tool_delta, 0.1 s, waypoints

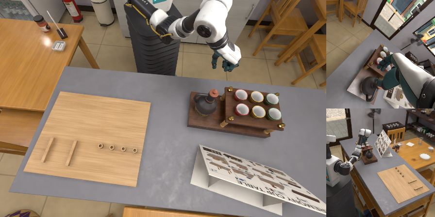R 243 476 397, 0 100 0, 100 0 -9, 30, tips 15 24 124, 24 69 126, 6 69 125, -10 40 66, -21 40 59. Base. Camera 791, 2 91 40, 100 -3 0

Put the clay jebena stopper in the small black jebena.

done
